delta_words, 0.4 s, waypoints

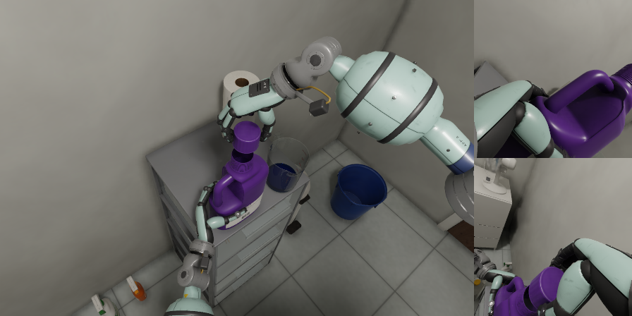R 48 488 413, -1 100 1, -100 -1 4, 51, tips 15 11 124, 24 77 125, 6 76 125, -10 44 55. L 28 735 400, 77 -10 63, 63 14 -76, 83, tips 17 3 125, 22 -96 125, 5 -95 126, -12 -93 122. Camera 838, 5 81 59, 100 -6 0

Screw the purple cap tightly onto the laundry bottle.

R left 1 down 12 tipaway 0 close 14t500513499i499496499m501493498r500500500 L left 1 down 4 near 1 tipaway 0 close 15t496452496i498533498m500519498r500507500
